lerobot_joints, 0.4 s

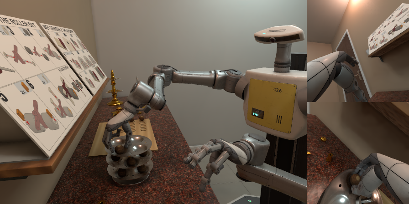R joints 89 52 -84 94 61 -70 79, 784 -178 162, 0 0 -100, 98 -18 0, 39, tips 14 23 134, 26 79 136, 7 78 135, -11 43 71. L joints 41 47 -47 115 -33 -71 94, 722 214 237, 89 2 -46, -44 -23 -87, 104, tips 9 10 133, 25 -111 135, 7 -113 136, -11 -44 71. Torso joints 578. Base. Camera 1027 575 558, -46 -85 -27, -87 49 -5
{"right_j1.pos": 88.7, "right_j2.pos": 51.5, "right_j3.pos": -83.8, "right_j4.pos": 93.6, "right_j5.pos": 61.0, "right_j6.pos": -70.0, "right_j7.pos": 78.7, "right_grip.pos": 37, "right_thumb_x.pos": 14.1, "right_thumb_y.pos": 23.4, "right_thumb_z.pos": 133.8, "right_index_x.pos": 25.6, "right_index_y.pos": 78.6, "right_index_z.pos": 135.8, "right_middle_x.pos": 7.0, "right_middle_y.pos": 78.1, "right_middle_z.pos": 135.5, "right_ring_x.pos": -10.6, "right_ring_y.pos": 43.4, "right_ring_z.pos": 70.8, "left_j1.pos": 41.1, "left_j2.pos": 47.1, "left_j3.pos": -47.5, "left_j4.pos": 114.9, "left_j5.pos": -33.3, "left_j6.pos": -71.4, "left_j7.pos": 93.8, "left_grip.pos": 100, "left_thumb_x.pos": 8.7, "left_thumb_y.pos": 10.3, "left_thumb_z.pos": 132.6, "left_index_x.pos": 25.4, "left_index_y.pos": -110.9, "left_index_z.pos": 135.4, "left_middle_x.pos": 6.5, "left_middle_y.pos": -113.2, "left_middle_z.pos": 135.6, "left_ring_x.pos": -10.7, "left_ring_y.pos": -43.7, "left_ring_z.pos": 71.0, "t1.pos": 578.4, "forward.pos": 0.0, "left.pos": 0.0, "turn_left.pos": 0.0}

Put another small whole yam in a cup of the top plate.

{"right_j1.pos": 92.0, "right_j2.pos": 52.7, "right_j3.pos": -81.5, "right_j4.pos": 94.4, "right_j5.pos": 64.7, "right_j6.pos": -73.5, "right_j7.pos": 76.8, "right_grip.pos": 38, "right_thumb_x.pos": 14.4, "right_thumb_y.pos": 23.0, "right_thumb_z.pos": 133.7, "right_index_x.pos": 25.5, "right_index_y.pos": 77.9, "right_index_z.pos": 135.7, "right_middle_x.pos": 6.9, "right_middle_y.pos": 78.2, "right_middle_z.pos": 135.4, "right_ring_x.pos": -10.6, "right_ring_y.pos": 44.0, "right_ring_z.pos": 70.4, "left_j1.pos": 41.1, "left_j2.pos": 47.1, "left_j3.pos": -47.5, "left_j4.pos": 115.0, "left_j5.pos": -33.3, "left_j6.pos": -71.4, "left_j7.pos": 93.8, "left_grip.pos": 100, "left_thumb_x.pos": 8.6, "left_thumb_y.pos": 10.3, "left_thumb_z.pos": 133.1, "left_index_x.pos": 26.1, "left_index_y.pos": -112.8, "left_index_z.pos": 134.6, "left_middle_x.pos": 6.1, "left_middle_y.pos": -112.7, "left_middle_z.pos": 135.8, "left_ring_x.pos": -10.7, "left_ring_y.pos": -43.6, "left_ring_z.pos": 70.8, "t1.pos": 578.5, "forward.pos": 0.0, "left.pos": 0.0, "turn_left.pos": 0.0}
